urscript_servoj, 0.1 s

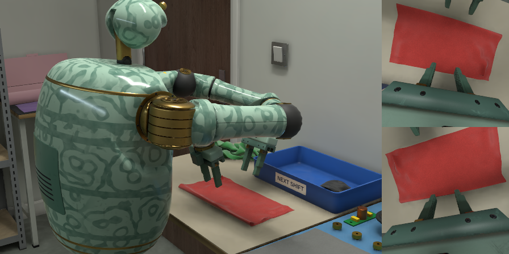R joints 92 9 -102 118 -149 104 77, 366 18 884, 25 2 -97, 4 -100 -1, 45. L joints 96 0 -110 48 -95 108 -167, 518 24 883, -39 -2 -92, -5 100 -1, 45. Torso joints 295. Base. Camera -488 -1200 1491, 52 81 -28, 84 -54 -2
servoj([1.6106, 0.1574, -1.7742, 2.0609, -2.5982, 1.8183, 1.3483]) # right
rq_move(151) # right
servoj([1.6838, -0.0033, -1.9144, 0.8400, -1.6648, 1.8771, -2.9188]) # left
rq_move(150) # left
set_torso([0.295])
set_base([0.000, 0.000, 0.0000])

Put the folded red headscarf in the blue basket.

servoj([1.6051, 0.1438, -1.7730, 2.0460, -2.5987, 1.8153, 1.3484]) # right
servoj([1.6781, -0.0198, -1.9162, 0.8172, -1.6649, 1.8792, -2.9264]) # left
